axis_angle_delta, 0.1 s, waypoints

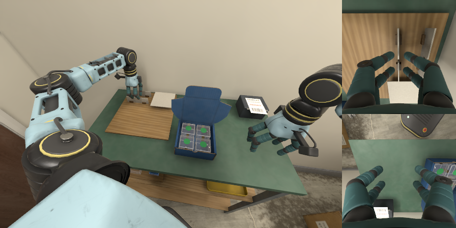R 457 -53 165, 0 0 -100, -51 86 0, 62, tips 19 -39 131, 19 39 131, -19 39 131, -19 -39 131. L 437 571 66, 0 0 -100, 87 50 0, 18, tips 19 17 131, 19 -17 131, -19 -17 131, -19 17 131. Base. Head 39 47. Camera 116 53 521, 53 43 -73, 63 -78 0

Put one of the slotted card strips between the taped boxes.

right position: 0.0 0.0 -0.1; rotation: 0.57 -0.67 -0.48 0.3; gripper: 5.9; thumb: 0.0 0.2 0.0; index: 0.0 -0.2 0.0; middle: 0.0 -0.2 0.0; ring: 0.0 0.2 0.0
left position: 0.0 0.1 -1.1; rotation: -0.09 -0.49 0.87 0.8; gripper: 1.8; thumb: 0.0 0.0 0.0; index: 0.0 0.0 0.0; middle: 0.0 0.0 0.0; ring: 0.0 0.0 0.0
base: 0.0 0.1 0.0
